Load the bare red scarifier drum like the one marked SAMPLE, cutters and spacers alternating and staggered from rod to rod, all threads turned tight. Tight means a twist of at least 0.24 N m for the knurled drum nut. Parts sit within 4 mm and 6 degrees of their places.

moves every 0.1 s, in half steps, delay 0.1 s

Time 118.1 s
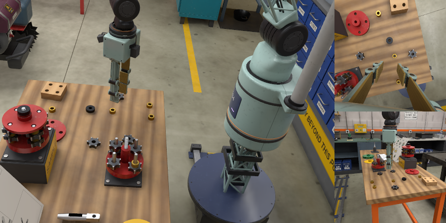C539 R480700522500600498538502593054e541515540

R494544598504496500500
R494548594504496500500
R494548582504496502500
R495548566504496502500
R497540542504496500500
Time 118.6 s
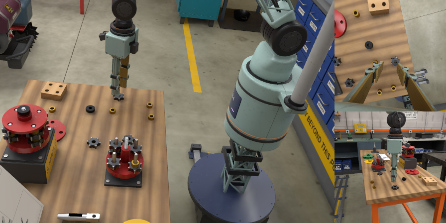C539 R479712546500600498534502594054e531520554

R496530522
R498516506
R500506500504500502500
hold
R500500500
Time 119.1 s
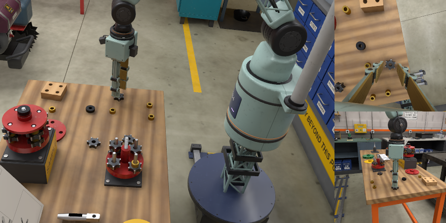C539 R478717550500600500533500595054e525525557

R500502502
R500514500
R500528500
R500534500
R500526500
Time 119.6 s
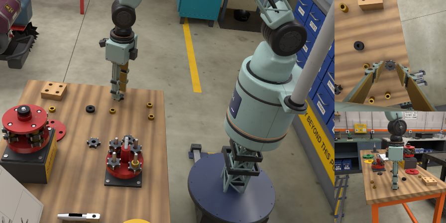C539 R478721550500600500532500595054e523527556

R498514500
R500504500
hold
R500500500500500500460
R500500500500500500460
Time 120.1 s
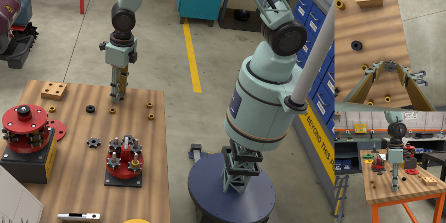C539 R478724550500600500532500595054e520529556

R500500500500500500460
R500500500500500500460
R500500500500500500490
R500500500500500500490
R500500500500500500490
hold
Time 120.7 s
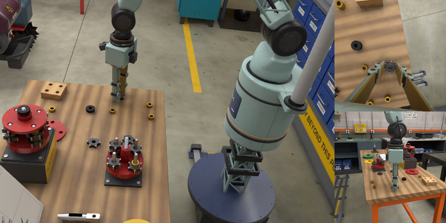C539 R478724550500600500532500595042e520529556

hold
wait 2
R504480488
R507458472500502500500
R513440448500504500500
R514436426500504500500
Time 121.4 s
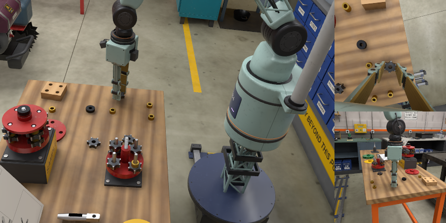C539 R479718546499600500534500594042e524526554

R520438412500504498500
R520442408
R520446406498502498500
R520448404496504498500
R522452402496504498500
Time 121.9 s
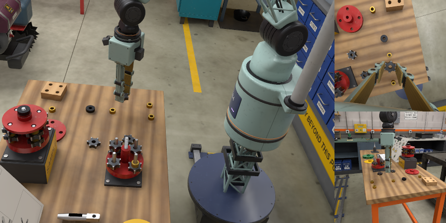C539 R485702522499600502537499593042e540516541

R522456402496504498500
R522456400
R522458400496504498500
R522462398
R522464396496504498500
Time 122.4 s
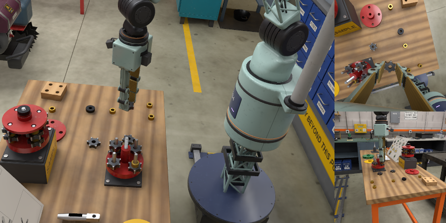C539 R490690495499600501540499591042e552511528

R522468396
R524474393496504498500
R524480391496504498500
R522488392496504498500
R522500396496504498500
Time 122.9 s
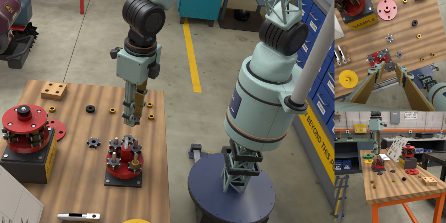C539 R497683467499600502544499590042e560511516

R522514404496504498500
R516532424
R509544446496502500500
R505544472
R502536488496502500500
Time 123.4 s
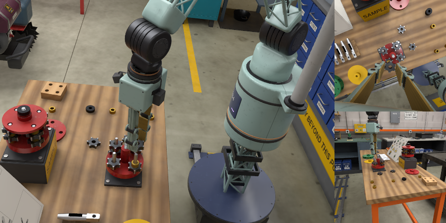C539 R501689446500600502546498589042e560518501

R500520498
hold
hold
hold
R498516502
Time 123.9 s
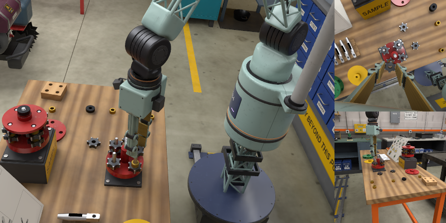C539 R501693445500600500547500588042e558520499

R498532502
R498542500
R500540500
R500534500
R500526500
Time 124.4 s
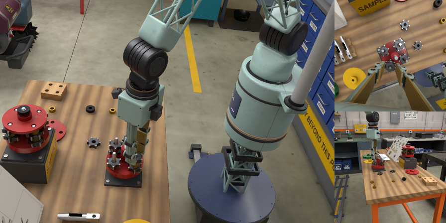C539 R501702446500600501547499588042e554524496

R500514500
hold
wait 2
R500502500500500500510
R500502500500500500509
hold
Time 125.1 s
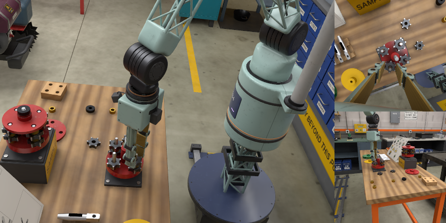C539 R501705446500600500547500588042e553526495

hold
hold
hold
R500476500
R500450502500500500495
R502424514
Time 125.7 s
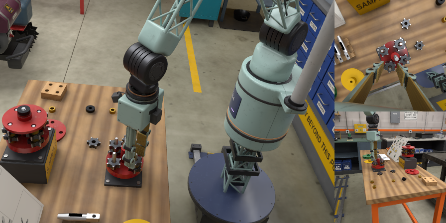C539 R501703446500600500547500588051e554525495

R503416530500500500491
R505424556
R508442578500500498497
R510470594
R512488602
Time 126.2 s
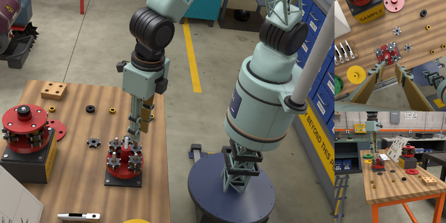C539 R502684457499600499547501588039e563512510

R512504606
R510514608
R510524606
R510530604
R512534602
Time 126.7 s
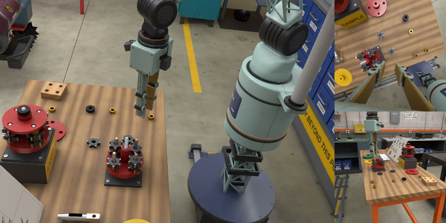C539 R505685485500600498547502588039e564505525

R512538600
R510544600
R510546598
R510548596
R510552594
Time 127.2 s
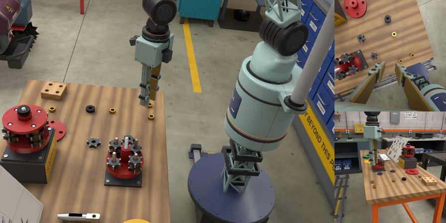C539 R508695511500600498547502588039e557506536

R510558592
R512560590
R510558578
R507556562
R505546540
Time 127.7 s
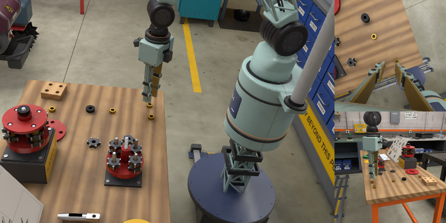C539 R510710535500600498547502588039e543512546

R502534522
R504518510
hold
hold
hold
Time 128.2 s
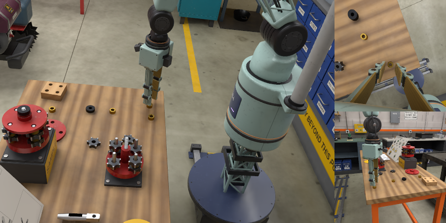C539 R511717541500600499547501588039e536517547

R498516500
R500530500
R498536498
R500528500
R500514500
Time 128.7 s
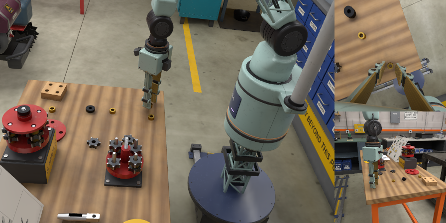C539 R511723541501600500547500588039e531522546

hold
hold
R500500500500500500461
hold
hold
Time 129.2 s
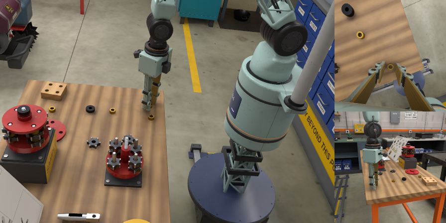C539 R511724541500600500547500588039e529523545

hold
hold
hold
hold
hold
R500478488500494500500
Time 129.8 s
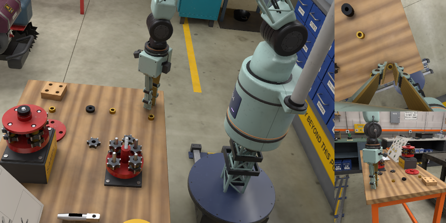C539 R511724541500600500547500588023e529523545

R497458472500486500500
R495442446502480500500
R486442422500476500500
R486442406500474500500
R488448402498474500500
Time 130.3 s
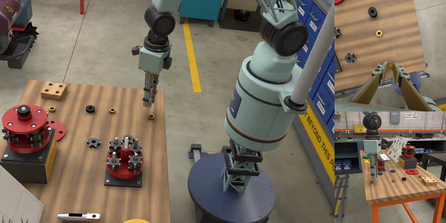C539 R509712528500600501532499595023e541515540

R488454398496474498500
R488456398496476498500
R486458396496476498500
R486460394496476500500
R486464394496474500500
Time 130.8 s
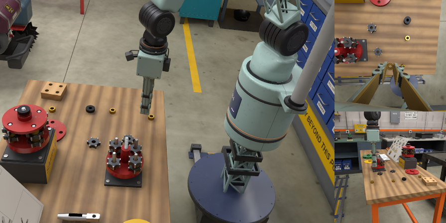C539 R506699501500600502509498600023e554510527

R486468394496474498500
R486472392494474498500
R486478392494474498500
R488488400496474500500
R488498414496474500500
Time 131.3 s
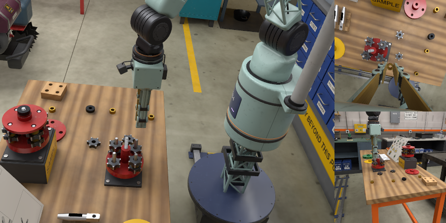C539 R502691472500600502485498599023e559512515

R491512442496478500500
R495516470494486500500
R498514488
R500506498496498500500
hold
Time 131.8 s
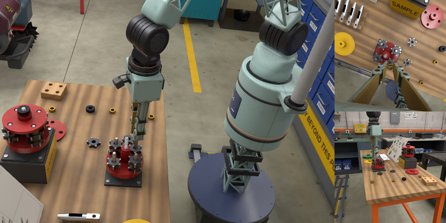C539 R501693462500600500471500596023e557516508

hold
R500518500
R500536500
R500546500
R500542500
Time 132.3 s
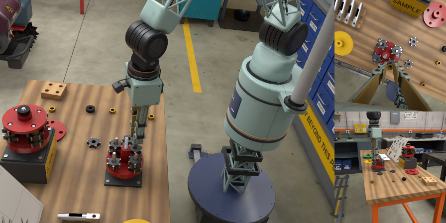C539 R501698462501600500471500596023e555518507

R500538500
R500530500
R500516500
hold
hold
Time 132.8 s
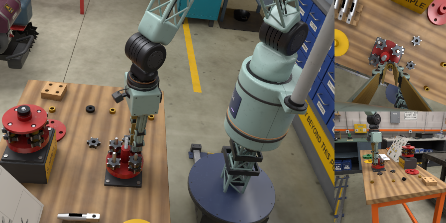C539 R501706462500600500471500596023e551523503

R500502500500500500510
R500502500500500500509
hold
hold
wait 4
R500476500
